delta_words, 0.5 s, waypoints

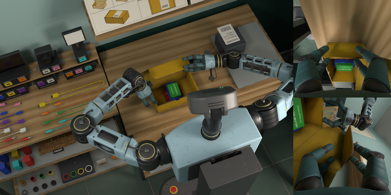R 62 1490 952, -100 1 -7, 1 -95 -32, 41, tips 18 -28 129, 19 30 130, -19 28 130, -19 -27 130. L -110 1598 849, 24 97 8, -33 0 94, 63, tips 19 40 131, 19 -39 131, -19 -40 132, -19 39 131. Base. Camera 2504, -7 88 47, 100 8 0

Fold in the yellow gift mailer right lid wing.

R right 2 up 12 away 2 tipnear 18 ccw 4 tipright 2 open 12t500494501i500505501m500505501r500493501 L down 8 tipleft 1 open 1t500500500i500500500m500497500r500503501 B500500500
